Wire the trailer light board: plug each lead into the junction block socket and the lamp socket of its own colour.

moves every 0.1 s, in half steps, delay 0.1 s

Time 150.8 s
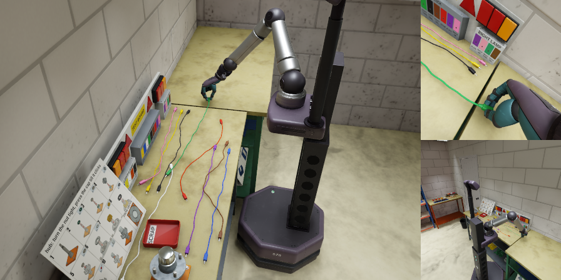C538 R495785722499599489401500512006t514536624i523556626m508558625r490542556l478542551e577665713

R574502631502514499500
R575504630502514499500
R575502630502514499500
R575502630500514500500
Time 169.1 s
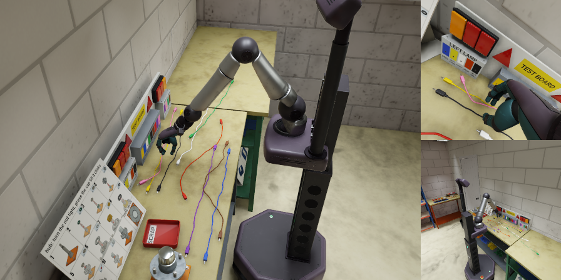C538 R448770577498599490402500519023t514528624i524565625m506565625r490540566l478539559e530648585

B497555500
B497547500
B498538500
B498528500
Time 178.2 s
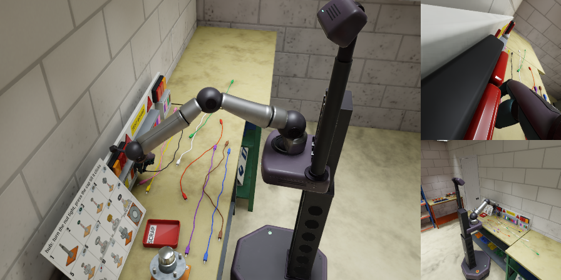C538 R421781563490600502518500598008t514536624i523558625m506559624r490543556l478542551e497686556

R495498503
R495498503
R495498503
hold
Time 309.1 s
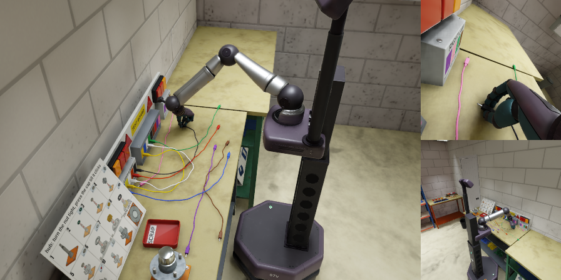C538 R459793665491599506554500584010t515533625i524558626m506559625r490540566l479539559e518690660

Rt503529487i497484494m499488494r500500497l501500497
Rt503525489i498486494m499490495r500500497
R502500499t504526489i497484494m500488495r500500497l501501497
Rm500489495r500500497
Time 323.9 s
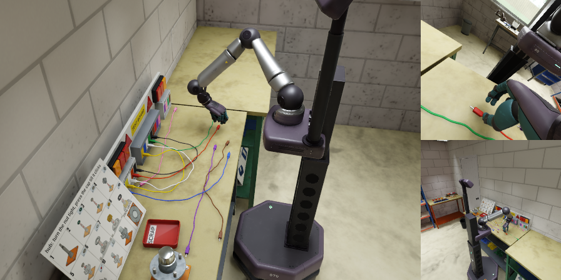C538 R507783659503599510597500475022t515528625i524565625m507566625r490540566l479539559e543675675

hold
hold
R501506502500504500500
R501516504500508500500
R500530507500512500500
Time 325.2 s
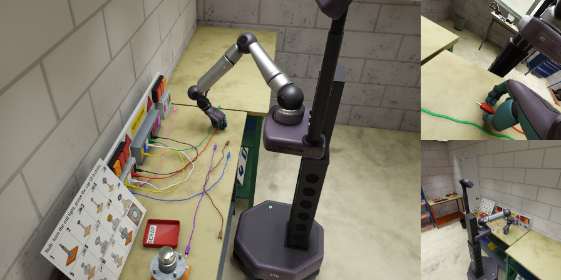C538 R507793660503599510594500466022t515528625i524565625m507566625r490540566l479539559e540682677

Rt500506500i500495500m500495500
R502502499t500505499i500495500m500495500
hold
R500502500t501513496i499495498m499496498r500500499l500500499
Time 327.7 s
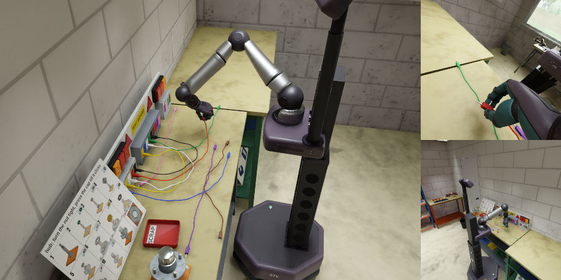C538 R483774650489597523590500543007t515537624i523559625m505559625r490543556l478542551e526673658

R393510450515412511500i499489496
R394510452514412513500t502519492
R395512453512412514500t502518493i498490496
R392516460509412516500m500492496
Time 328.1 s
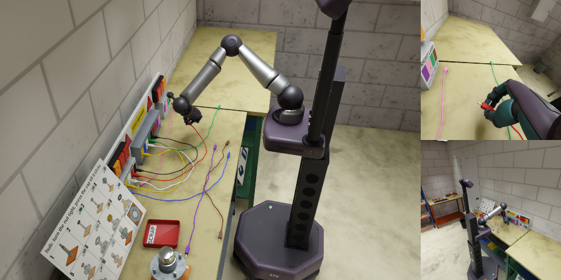C538 R467775643475594521564500577008t514536624i524559625m506559625r490543556l478542551e521673651

R394524469506416515500
R399532484504434512500t502520492i498490496m500491496e481530496
R413538497502454511500
R434536507502476506500t503521492i499489496
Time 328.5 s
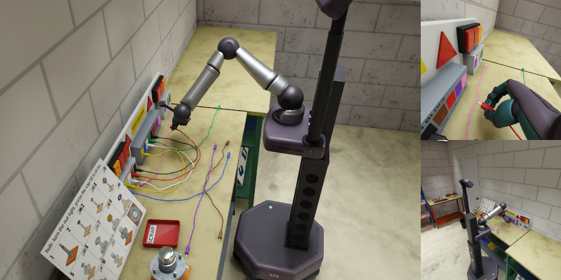C538 R449779638461591510525500597007t514536624i523559625m506559624r490543556l478542551e517675647

R457528508
R478516508i498489496
hold
hold
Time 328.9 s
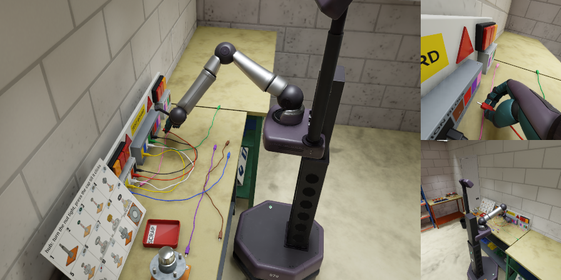C538 R441783638459591508518499598007t515537624i523559625m507559624r490543556l478542551e514681647

hold
hold
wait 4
R495494503496498488500
R487492506495498475500
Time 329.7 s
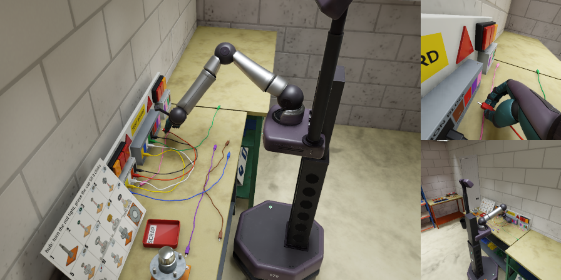C538 R441783639459591508518500598007t515537624i523559625m507559624r490543556l478542551e514681647

R477488509492500457500
R474486508490500451500
R475488505491500455500
R479490505493500468500
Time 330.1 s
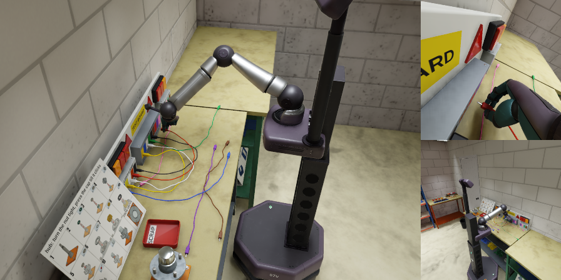C538 R437782640483598503518500598007t515537624i523559625m507559624r490543556l478542551e511686645

R485494503
R489496502500500493500
R494498502
R497500502
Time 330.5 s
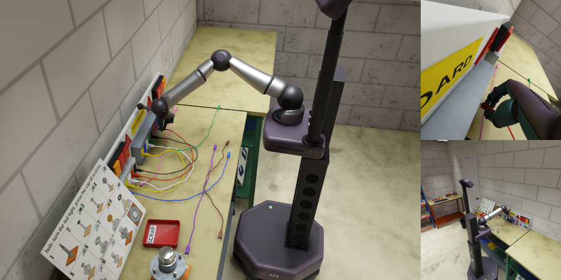C538 R435781640490600502518500598007t515537624i523559625m507559624r490543556l478542551e510688644

hold
R499498503
R498498501
R497498502
R494498502
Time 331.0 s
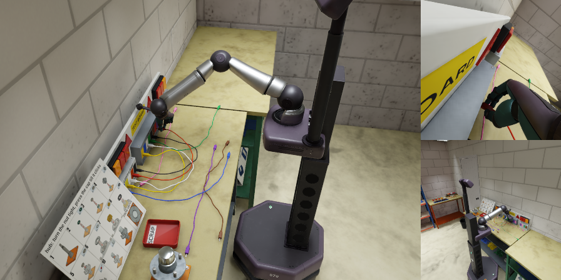C538 R435781640490600502518500598007t515537624i523559625m507559624r490543556l478542551e509689643

R494498502
hold
hold
R499498503
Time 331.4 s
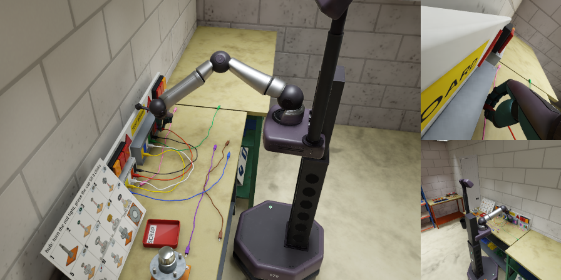C538 R434781640491600502518499598007t514537624i523559625m507559624r490543556l478542551e509690643

hold
hold
R497498502501500504500t505531485i498484493m499485492l500499500
R494498502500500507500t507541477i497478490m498480489
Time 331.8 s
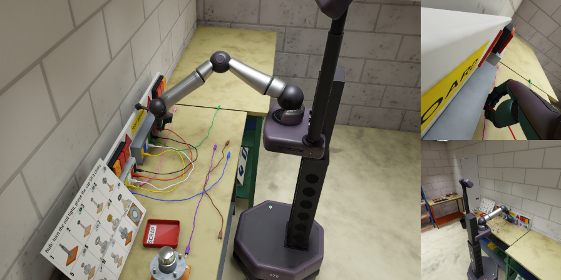C538 R434781641490600502518499598007t514537624i523558625m507559624r490543556l478542551e509690643

R487498502t507541476
R482496503t508542475i497478489m497479488
R481496504i500478489m496480489
R480494502
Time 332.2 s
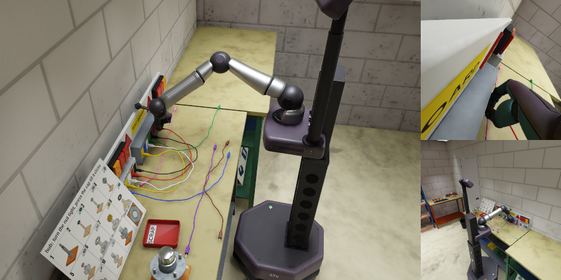C538 R432781641489599502518500598006t512537624i523557625m507559624r490543556l478541551e508691642

R480494502
hold
hold
hold
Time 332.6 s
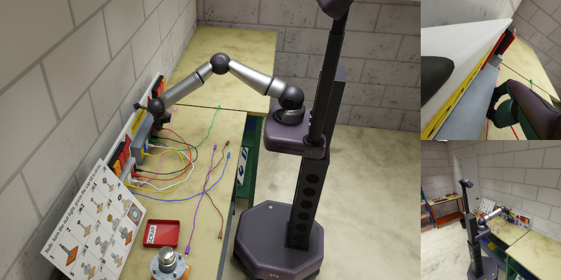C538 R431781641489599502519500598006t510537624i521557625m508559624r490543556l478541551e508692642

R489496502
R494496502t508534483i499484493m497485493
R499498503t503512496i500494498m499495498
R504498502t500499500i500501500m500501500
R504498502499498503500t500497500i500503500m501503500
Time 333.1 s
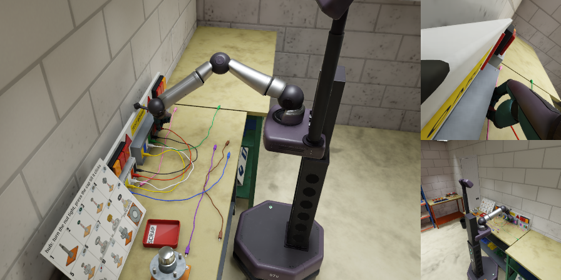C538 R431781641488599502518500598009t509535624i521558625m508560624r490543556l478541551e508691642

R506498501t501498500i499503500m501503500
Rt501499500
Ri500499500m500499500
R509500499
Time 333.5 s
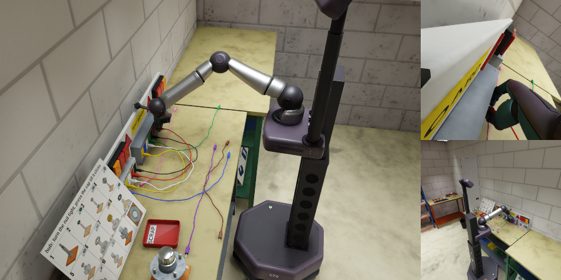C538 R431781641487599502518500598013t509533624i521560625m509562624r490543556l478541551e508690643

R512502496501502502500
R520504494501504502500
R523504494t505505501i503498501m498496501r500497510l501498509
R518504495i503502501
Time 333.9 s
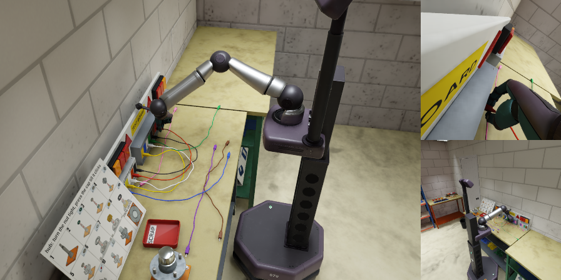C538 R434782641487599503519500598011t511534624i522559625m508560625r490542559l478540553e509689643

R511502498498502501500t504501500m498495500
Rt501510497i499494498m499497498l500500501
Rt502527488i497485495m499489494r500501498l500500498
R500498500t505541477i496479491m499482489r500500497l501500497
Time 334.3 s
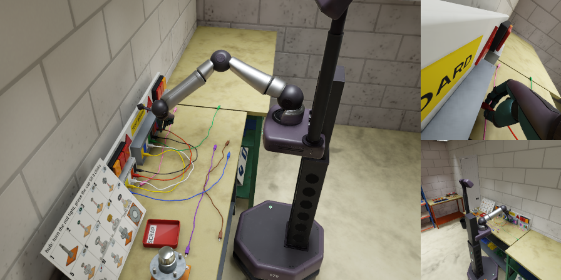C538 R435782640486599503520500598007t515536624i524559625m506558625r490540566l478539559e509689644

R496496501t507543473i496476489m498480488r500500497
R491494501t508542474r500500497l501501498
R488494501m501480488r500500497l501501498
R481494501m498479488r500500497l500500498
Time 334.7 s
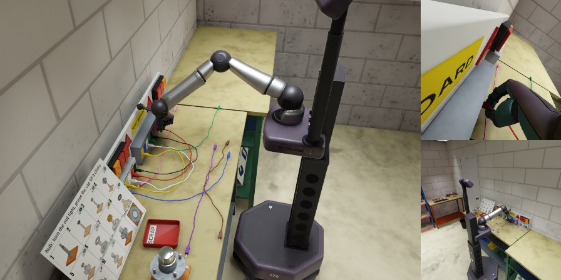C538 R434782640487599502520500598005t513539623i521559625m507558625r490540561l479540556e509689643

R477494501t508542474i498475488r500500497l500500498
R474494501
R477494501r500501497l500501498
R478492500
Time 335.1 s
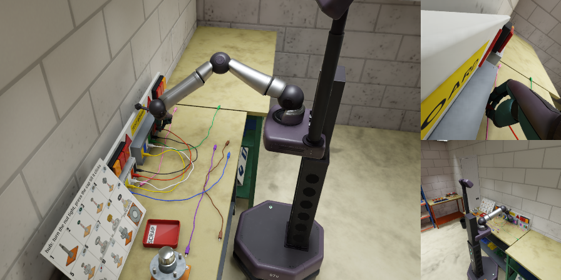C538 R432782640488599502521500598005t512539623i522559626m505558625r490540559l479540553e508691642

hold
Rr499501499l500501499
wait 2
R488494501r500502499l500500499
R496496501
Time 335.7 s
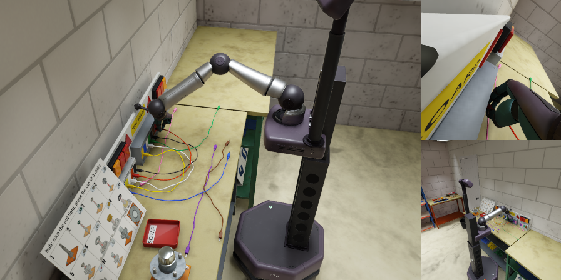C538 R432782640488599502521500598005t511539623i522560626m504558625r490542556l478542552e507692641

R501496502
R507498503t510541476i497475489
Rt507531485i498482492m500485492r500499502l500499501
Rt504509496i500495497m501498497r500498506l501498505
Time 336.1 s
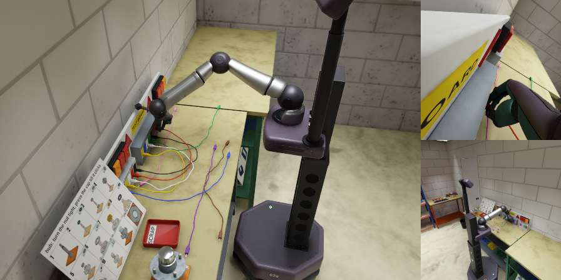C538 R433782640487599502521500598005t512539623i523559626m505558625r490543556l478542551e508690642

Rt502492500i500505499m502507500r500496507l501499506
Rt502489501i501506500m502508501r500498507l501499507
Rt502489501m501507501
R503494501t501494501m500503501r500500502
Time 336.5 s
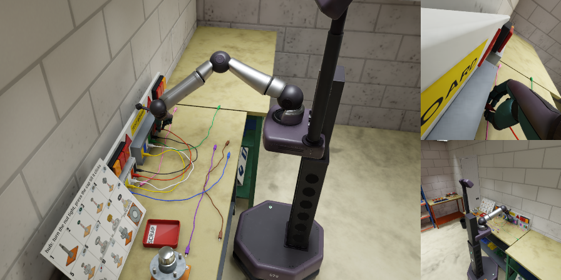C538 R433782640486599502520500598019t515530624i523565625m506564625r490540564l479540558e509690643

R512482496t500499500r500500501
R529466492500502500500m500499500
R565454477500512500500i500499500
R601450464500526500500t500501500
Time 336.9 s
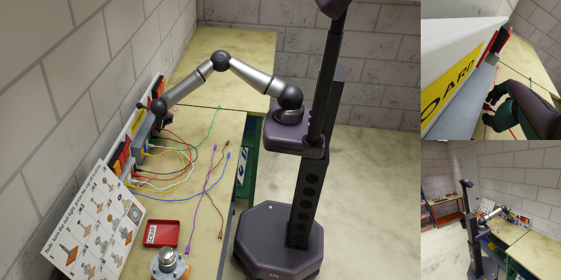C538 R435779639486599502520500598023t515527624i524566625m506566625r490540566l479539559e511685644

R632460445500550500500
R649474434499572498500
R656488426499586496500
R657496425499594496500
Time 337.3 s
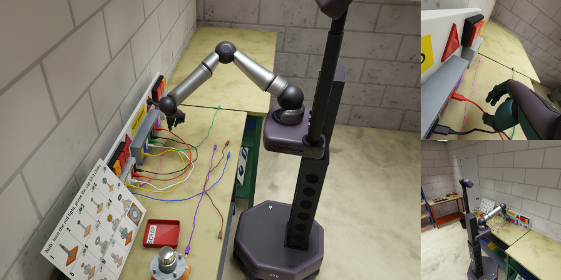C538 R452773632487599505541501591022t515528624i524565625m506565625r490540566l479539559e514678644

R659498424498596497500e512490514
R661498423498598497500
R661498423498598497500
R659500424497598495500
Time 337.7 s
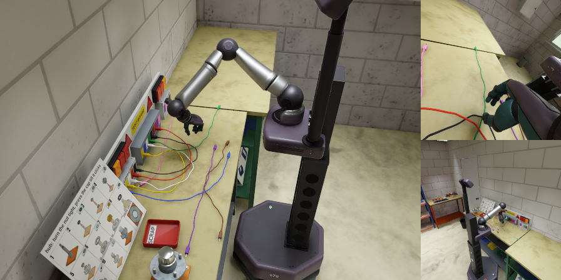C538 R481773618492599511585501553022t515528624i524565625m506565625r490540566l479539559e518674646

R657506425496598498500
R653514429496594498500
R632532438496578498500
R607548451496558498500
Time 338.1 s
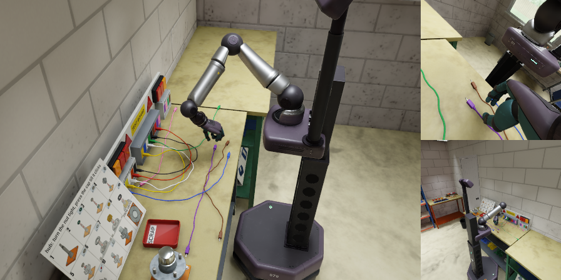C538 R506774607499599512600501502022t515528624i524565625m506565625r490540566l479539559e523670651

R575550465496536498500
R549540476497520499500
R526522489
hold
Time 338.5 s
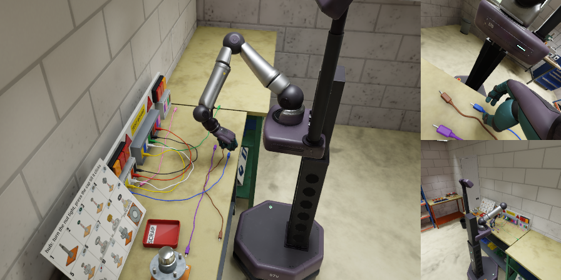C538 R517781601502599511598500482022t515528624i524565625m506565625r490540566l479539559e523672653

R506502498
hold
hold
hold
hold
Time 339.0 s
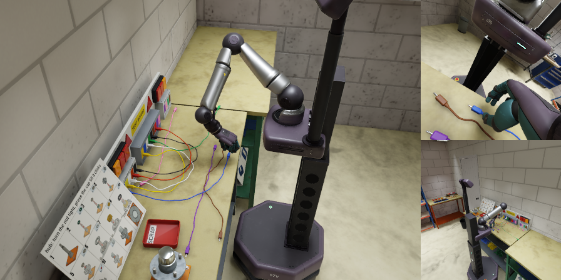C538 R519782600502599510598500481022t515528624i524565625m506565625r490540566l479539559e523672653

R502506503
R503516508500498500500
R505530514500496500500
R506542515
R506544513500496500500
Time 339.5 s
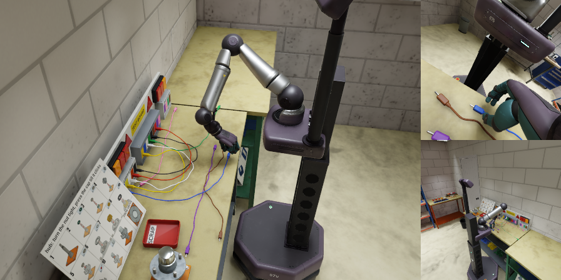C538 R519786602502599510598500482022t515528624i524565625m506565625r490540566l479539559e521675653

R507542510
R503532505
R502522503
R501512502
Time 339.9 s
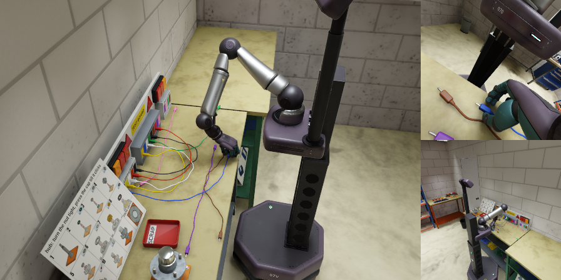C538 R520793603502599510599500483022t515528624i524565625m506565625r490540566l479539559e519679653

R501506502t500504500i500495500m500495500
R503504501
Rt500504500i500495500m500495500
Rt500504500i500496500m500495500
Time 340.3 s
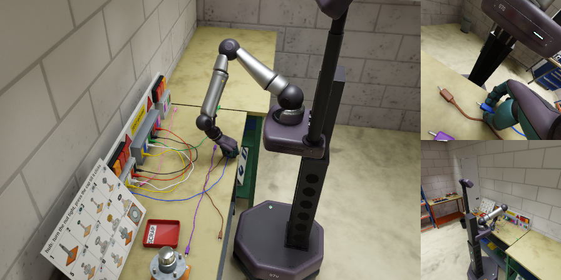C538 R520793603502599510599500483013t516532624i524560625m506561625r490540566l479539559e518680653

R501502502t499504500i500497500
Rt500501500i500499500m500501500
Rt501515495i499492497m500494497r500501499l500500499
Rt503528488i497486494m499488494r500500497l500500497
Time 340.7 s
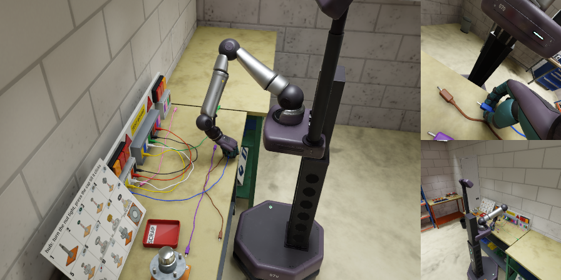C538 R520793603502599510599500483010t515533625i524559626m506559625r490540566l479539559e518680653

Rt503529486i497485493m499486493l501500497
Rt504528488i497485494r500500497
Rt504526489m499487494r500500497l501501498
Rt503525489l501500498
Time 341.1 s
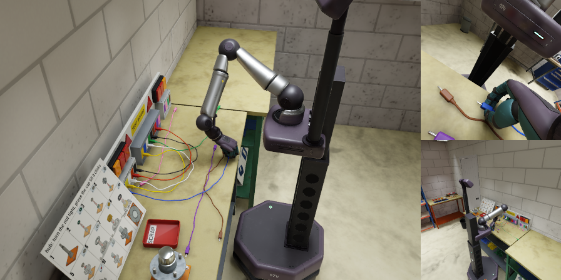C538 R520794603502599510599500483007t515536624i523558625m506558624r490540562l479539556e518680653

Rt503524490i498487495m499489495r500500497l500500498
Rt503522491i498488495m500490496l500500498
Rt503521492i498488496r500501497l500500498
Rt503520492i498489496m500491496l500501498
Rt502519493
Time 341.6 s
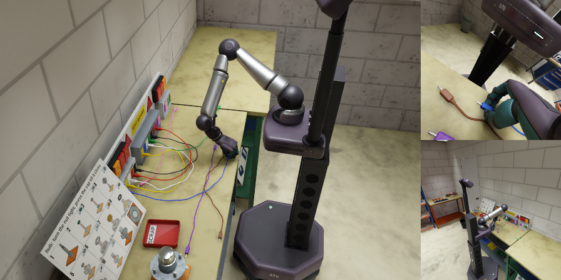C538 R520793603502599510599500483007t515535624i524558625m506558624r490540558l479540553e518680653

Rt502518494i498490496m499492497r500501499l500501499
Rt502517494l500501499
R501492502t502517494i498491497m499493497r499501499
R500476500t502517494r499501499
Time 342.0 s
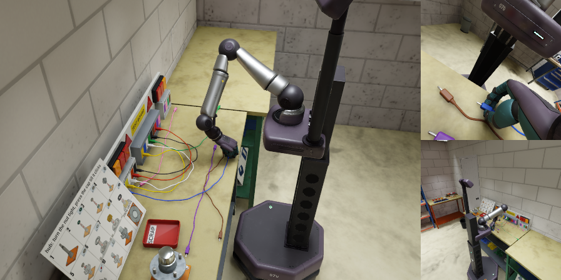C538 R520793603502599510599500483008t515535624i524557625m506557625r490541557l478541551e518680653

R490448500502492499500r500501499
R473416497504478499500
R445400491508458497500
R416400487515438497500
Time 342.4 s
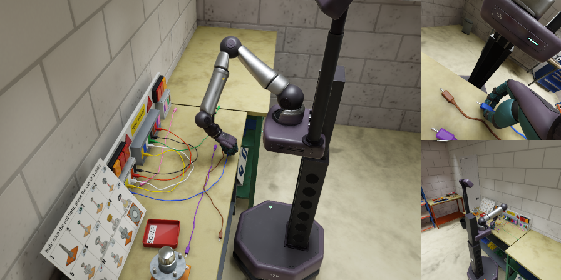C538 R518787603502599511599500487008t515535624i524558626m506558625r490542556l478542551e520675652

R389424484518424497500
R368456482520416498500
R358484481520414501500
R355502481521414502500
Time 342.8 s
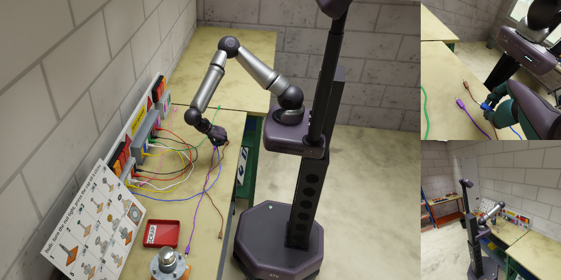C538 R499773601496598520595497530008t515535624i524558626m506558625r490542556l478542551e513673636

R354508482521414505500
R355510483520414508500
R353510485518414509500
R354510486516414513500
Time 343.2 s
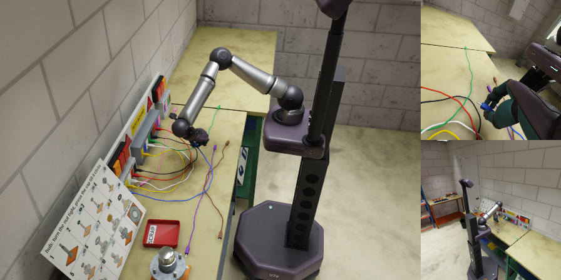C538 R477774598485596525575494566008t515535624i524558626m506558625r490542556l478542551e508678624

R354514486515416514500
R357518490513418515500
R368528496511432512500
R384536505507450510500
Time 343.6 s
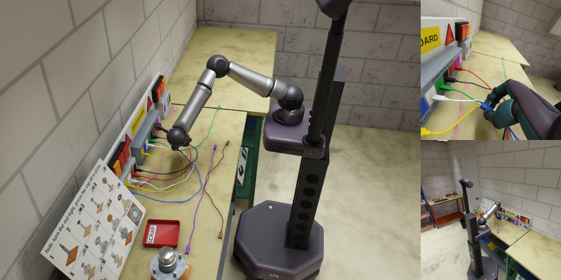C538 R450777596466592521533491594008t515535624i524558626m506558625r490542556l478542551e505683614

R411540508505470507500
R438532509
R464522508
hold
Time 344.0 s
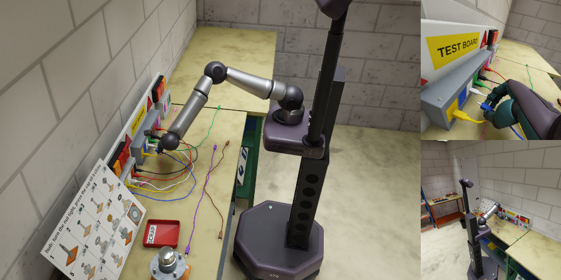C538 R436782596461590517517489598008t515535624i524558626m506558625r490542556l478542551e503688613

hold
hold
hold
hold
R496496501496502488500
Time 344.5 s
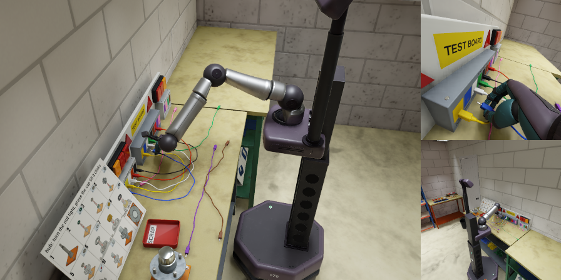C538 R434783597460590517517489598008t515535624i524558626m506558625r490542556l478542551e502690612

R487494502493504473500
R476488504492506457500
R472488505490506451500
R475488505492504457500
